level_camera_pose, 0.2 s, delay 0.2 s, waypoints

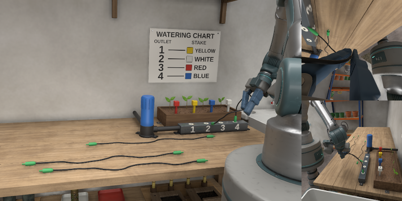R 394 262 1031, -51 79 -35, 45 -11 -89, 3. Base. Camera 405, 1 22 98, 100 -3 0
R599566508449579465545489411003 B500500500

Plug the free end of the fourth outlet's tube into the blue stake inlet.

R598580507464584460565492424000
